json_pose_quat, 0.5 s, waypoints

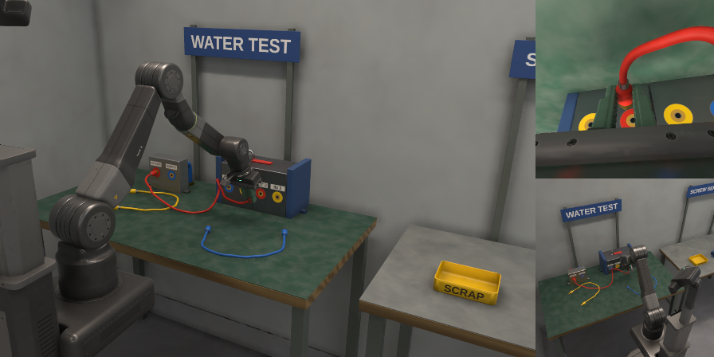R 704 -155 82, 41 -7 -91, 16 99 0, 17. Base. Camera -797 -866 712, 87 37 -32, 40 -92 2
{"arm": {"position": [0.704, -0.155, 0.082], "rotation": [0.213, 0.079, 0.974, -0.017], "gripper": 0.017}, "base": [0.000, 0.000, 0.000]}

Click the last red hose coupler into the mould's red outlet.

{"arm": {"position": [0.727, -0.154, 0.080], "rotation": [0.213, 0.040, 0.976, -0.008], "gripper": 0.000}}
